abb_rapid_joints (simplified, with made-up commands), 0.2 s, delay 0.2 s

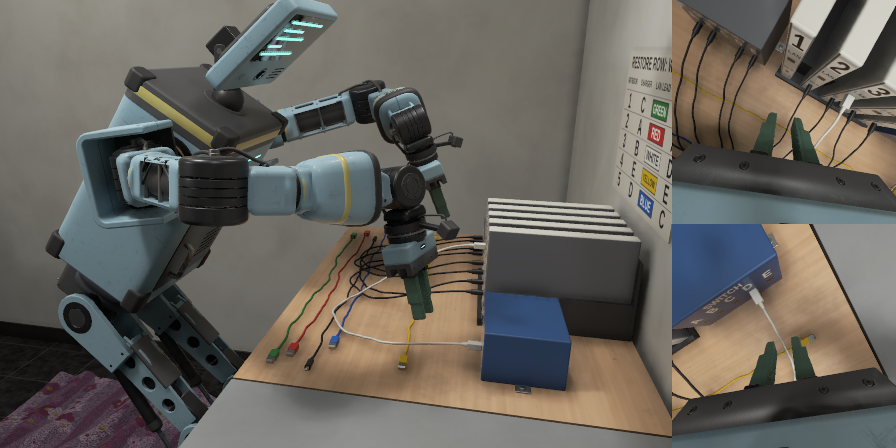R joints 131 47 -102 97 -98 78 -113, 599 -281 93, 25 -7 -96, -29 -96 0, 22. L joints 140 24 -102 95 -96 83 -92, 596 113 164, 37 12 -92, 31 -95 0, 22. Torso joints 333. Base. Camera 684 -1249 509, -23 94 -27, 97 24 1
T_ROB_R: MoveAbsJ [131.4,47.2,-101.5,96.8,-98.4,78.3,-112.6], v10, fine, tool0;
T_ROB_R: g_MoveTo 21.9;
T_ROB_L: MoveAbsJ [140.3,24.1,-102.3,94.6,-96.5,83.0,-91.6], v10, fine, tool0;
T_ROB_L: g_MoveTo 21.8;
Set_torso [333.1];
Set_base [0.0,0.0,0.0];

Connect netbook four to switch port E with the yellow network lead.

T_ROB_R: MoveAbsJ [132.9,44.6,-105.4,102.0,-107.2,85.1,-79.0], v150, fine, tool0;
T_ROB_L: MoveAbsJ [142.3,34.8,-109.6,103.1,-102.0,88.5,-69.7], v400, fine, tool0;
